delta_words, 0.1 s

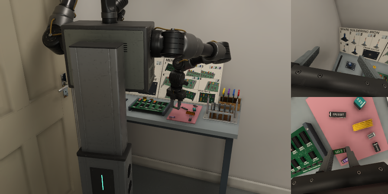R 180 686 1475, 2 98 20, 82 10 -57, 35. L -192 251 1649, -17 60 78, 90 41 -12, 110. Base. Camera 749, 0 39 92, 100 1 0

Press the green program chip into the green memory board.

R left 28 up 8 away 36 tipaway 6 cw 22 tipleft 5 close 10 L right 0 tipaway 0 B500500500
